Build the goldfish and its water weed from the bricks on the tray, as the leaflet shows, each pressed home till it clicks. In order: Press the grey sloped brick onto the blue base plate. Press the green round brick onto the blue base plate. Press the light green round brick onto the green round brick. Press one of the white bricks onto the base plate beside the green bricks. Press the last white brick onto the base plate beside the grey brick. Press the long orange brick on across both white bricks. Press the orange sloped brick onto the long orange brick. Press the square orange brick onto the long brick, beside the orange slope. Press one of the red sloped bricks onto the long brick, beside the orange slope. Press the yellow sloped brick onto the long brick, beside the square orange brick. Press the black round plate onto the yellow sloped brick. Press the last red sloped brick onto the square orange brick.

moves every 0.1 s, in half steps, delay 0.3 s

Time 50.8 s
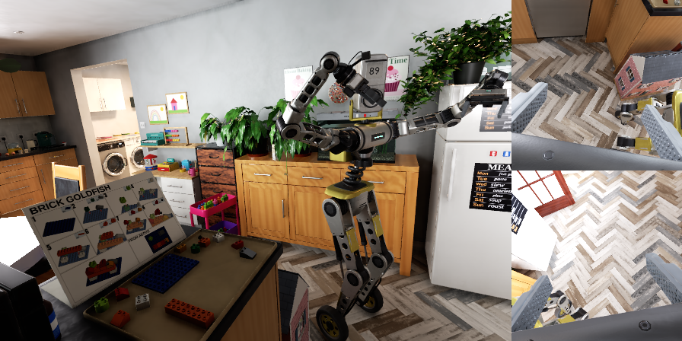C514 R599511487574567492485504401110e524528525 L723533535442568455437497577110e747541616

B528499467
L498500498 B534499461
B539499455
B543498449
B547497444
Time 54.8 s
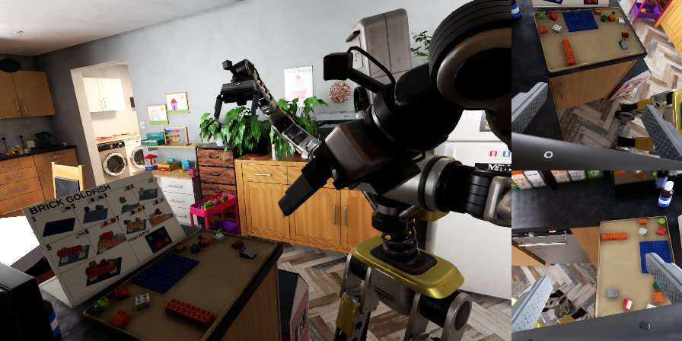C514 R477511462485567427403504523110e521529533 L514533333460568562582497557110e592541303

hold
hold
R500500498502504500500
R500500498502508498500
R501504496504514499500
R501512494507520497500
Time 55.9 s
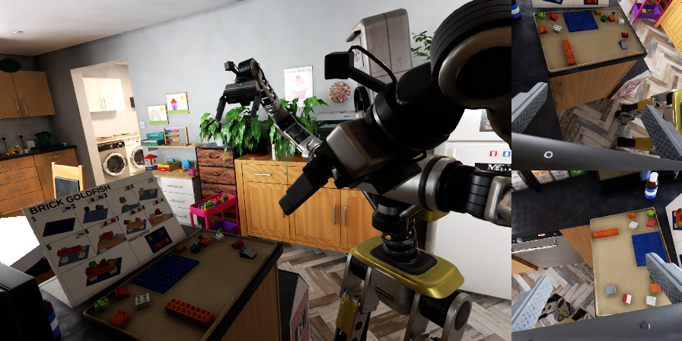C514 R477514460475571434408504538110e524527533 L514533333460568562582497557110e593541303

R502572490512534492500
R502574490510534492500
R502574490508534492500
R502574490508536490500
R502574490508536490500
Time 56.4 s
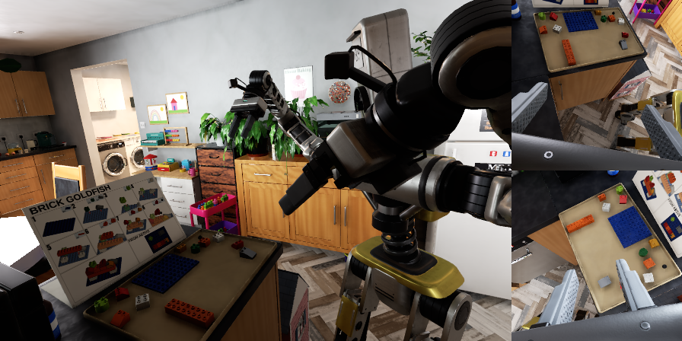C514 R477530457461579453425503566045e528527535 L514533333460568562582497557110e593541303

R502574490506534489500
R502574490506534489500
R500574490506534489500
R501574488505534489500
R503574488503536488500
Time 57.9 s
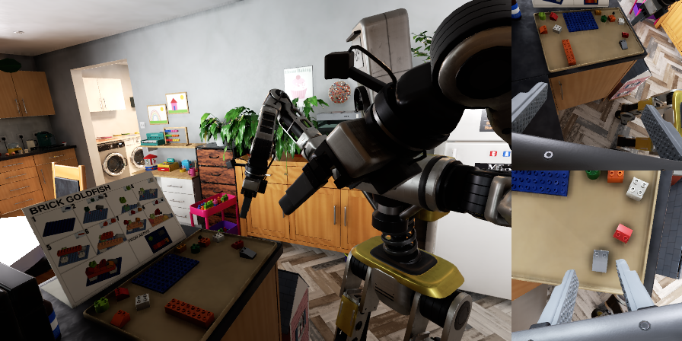C514 R479590449470595504514501599045e511504509 L514533333460568562582497557110e593541303

R501540494497518495500
R501526496498510498500
R500516498
hold
hold
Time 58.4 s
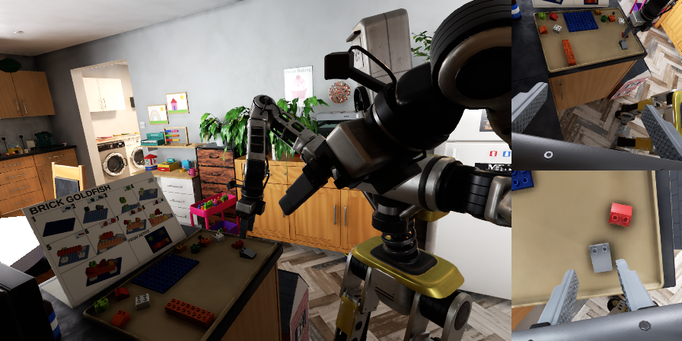C514 R479606447480598508539500592045e499509500 L514533333460568562582497557110e593541303

hold
hold
R500502502
R499506504500502500500
R499512504
R499522504
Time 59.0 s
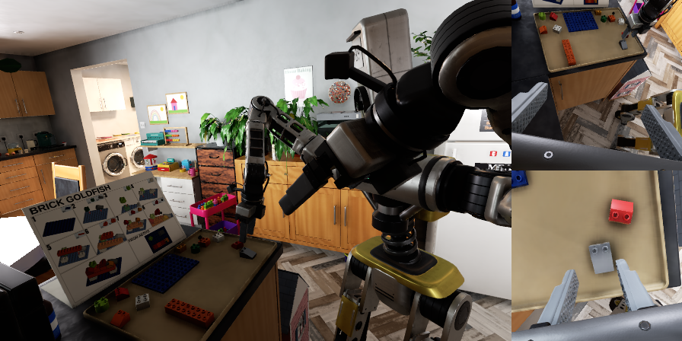C514 R479608447481598509540500592045e498510499 L514533333460568562582497557110e593541303

R499530506500502500500
R499532506
R499532504500502500500e482526500
R500528502e482530506
R500524500e484526507
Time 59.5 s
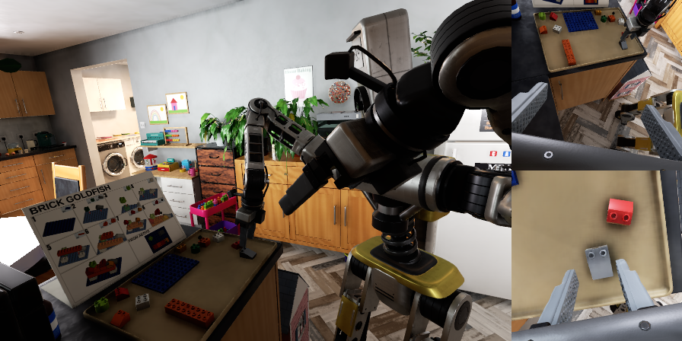C514 R479613448481598509542500591045e496512498 L514533333460568562582497557110e593541303

R500524500
R500528500
R500524500
R500516500
hold
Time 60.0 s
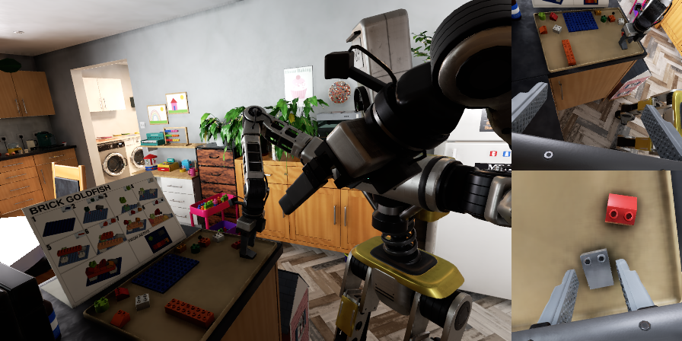C514 R479621448481598509542500591045e491518497 L514533333460568562582497557110e592541303

hold
R500500500
R500500500500500500460
R500500500500500498460
R500500500500500500460
hold
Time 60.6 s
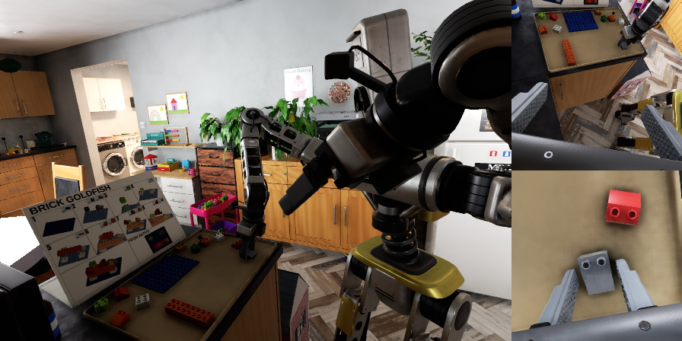C514 R479623448481598509542500591045e489520496 L514533333460568562582497557110e592541303

hold
hold
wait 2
R496488499500498500500
R488476499500492500500
R478468499500484500500
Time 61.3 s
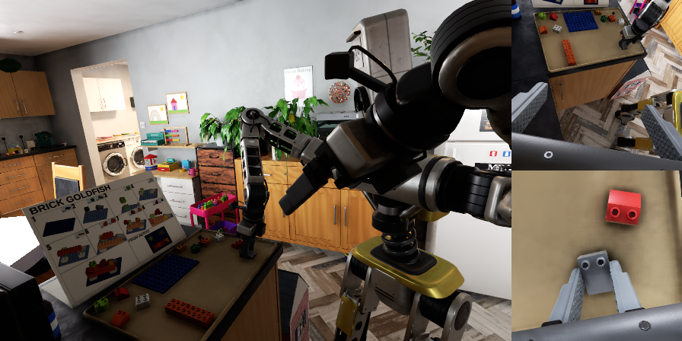C514 R479623448481598509542500591030e489520496 L514533333460568562582497557110e592541303

R467468499500478500500
R455474498500472500500
R447484497500466500500
R446494496500462500500
R446498496500462500500
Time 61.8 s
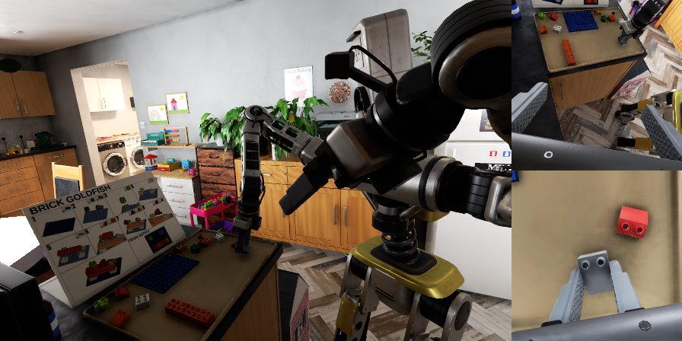C514 R474617448480598507532500595030e493518500 L514533333460568562582497557110e592541303

R445500498500462500500
R443500498500462502500
R444500496500462502500
R446500496500462500500
R445500498500462500500
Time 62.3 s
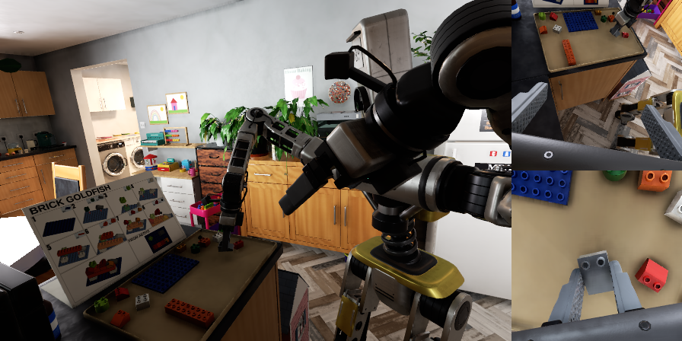C514 R460615447480598500500500600030e493520503 L514533333460568562582497557110e592541303

R445500498500462502500
R446500496500462502500
R446500496500462500500
R446500496500462500500
R445500498500462500500
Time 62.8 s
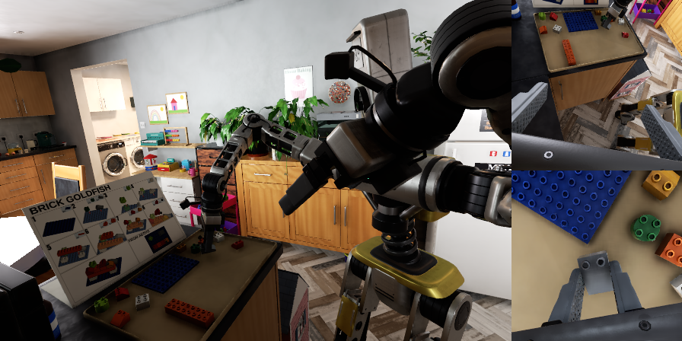C514 R445615446480598492465500594030e490525503 L514533333460568562582497557110e593541303

R445500498500462502500
R446500496500462502500
R446500496500462500500e479518467
R446500496500462500500e479512456
R447500497500466502500e481512457
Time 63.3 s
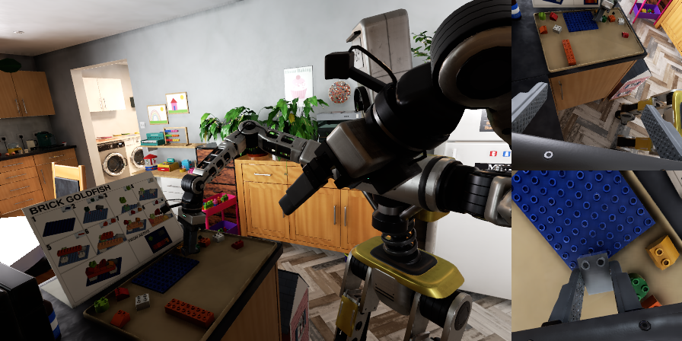C514 R430616446484598486435501576030e486531499 L514533333460568562582497557110e593541303

R455500498502470502500e482518461
R467502499502476502500e487512466
R480504500500484500500e491502467
R488506499500492500500e495496474
R494508501e498496483
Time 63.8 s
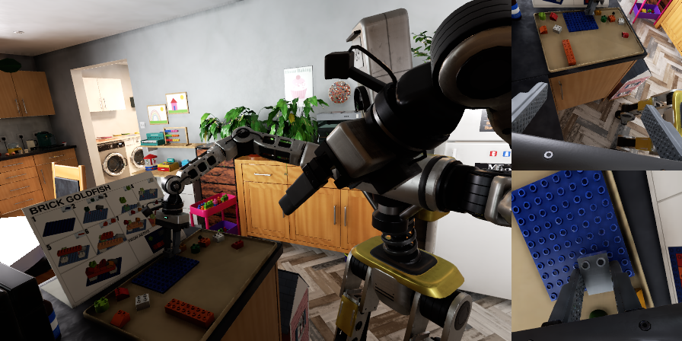C514 R416616445489598482415501552030e480536489 L514533333460568562582497557110e593541303

R498510502e500498492
R500508500e501498494
Re501498496
hold
hold
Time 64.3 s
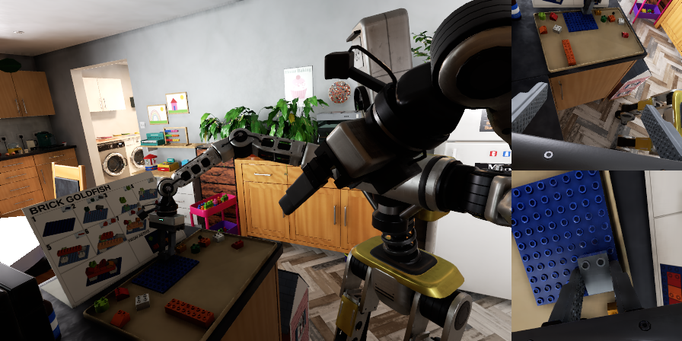C514 R413617445491598481411500545030e479536483 L514533333460568562582497557110e593541303

hold
R501508494500498500500e498498489
R502514492500496500500e498494479
R501512494e498496481
Re500498492
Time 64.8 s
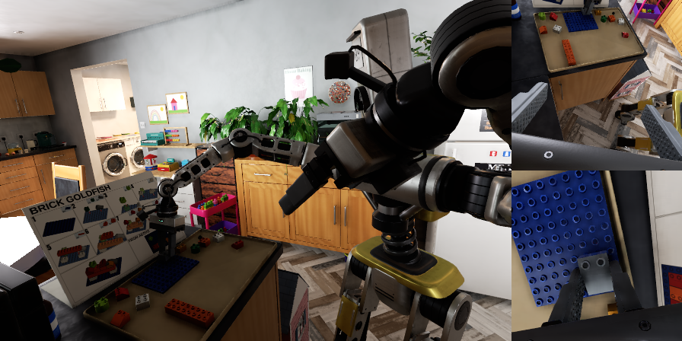C514 R413618444491598481411500545030e479536482 L514533333460568562582497557110e593541303

R500504500
R500506500e500498492
R500506500e500496490
R500506500e499496487
R502514498e499494475
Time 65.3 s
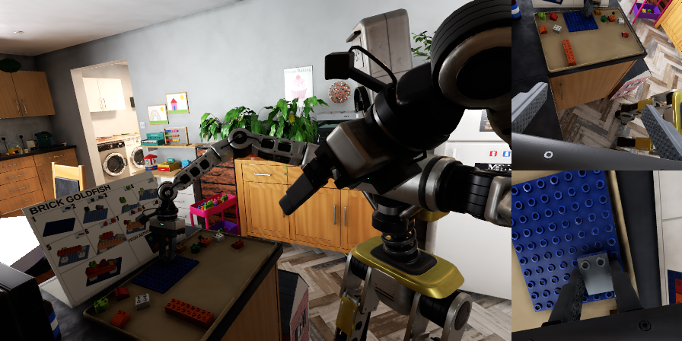C514 R413621443491598481410500544030e478535479 L514533333460568562582497557110e593541303

R502518500e496494462
R502520500502500498500e498498471
R502522500e497506485
Re498508491
hold
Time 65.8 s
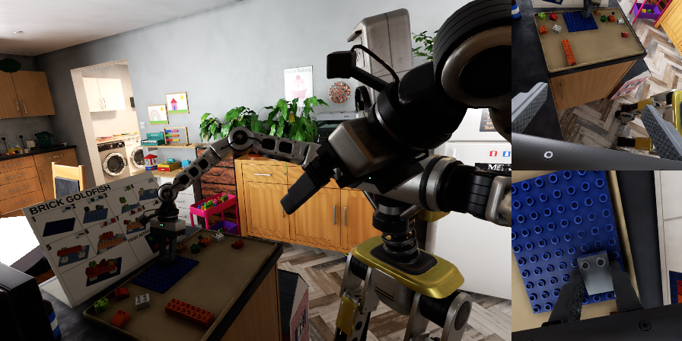C514 R413621443490598481410500544030e479533473 L515533333460567562582497557110e593541303

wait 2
R502524500 L496504501
R502532500e498520502 L496512499e500512500
R502540500e498528502 L496518499e500518500
R502538500e498524500 L494516499e497514503
L492506500
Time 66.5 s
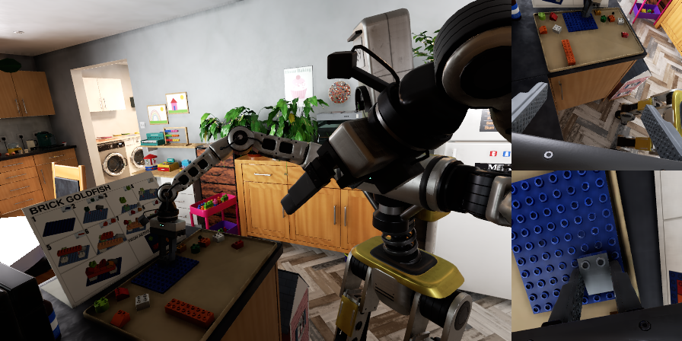C514 R413621443490598481410499544030e479532471 L515533333460567562582497557110e593541303

hold
hold
hold
R504522501
R504508501500500498510e499500512
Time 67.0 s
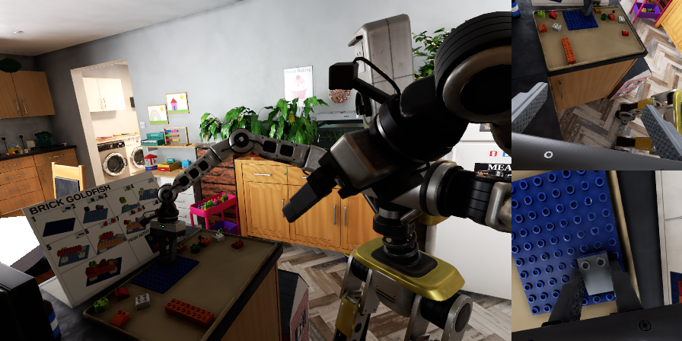C514 R413622443490598481410500544030e479535472 L515535333460567562582497557110e592544303

R502504500500500498509e499502512
hold
hold
R502498500
R500494500
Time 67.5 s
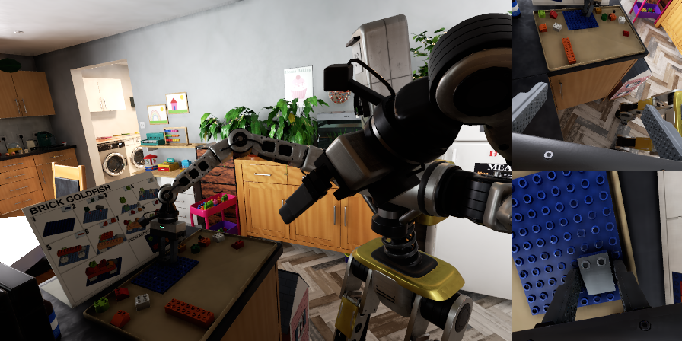C514 R414623443491598481410500544039e479534474 L514535333460568562582497557110e592544303

R500484500e502496511
R500470500e505490515
R502458500e508484520
R512448501e514474530
R526444502500500500506e520464539
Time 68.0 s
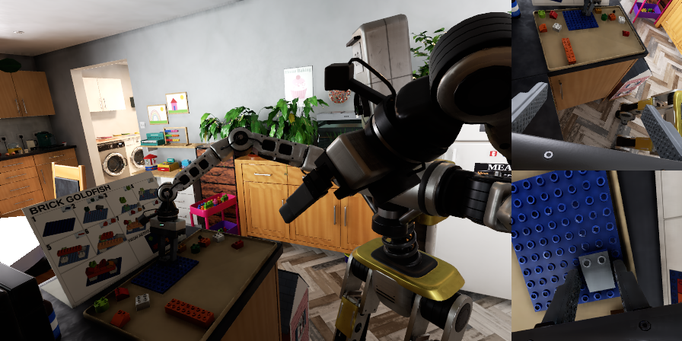C514 R414620443491598481410500544039e479534474 L514535333460568562582497557110e592544303

R536452506e522462540
R537464508e522468538
R523482507e513484523
R508494502e504496509
hold
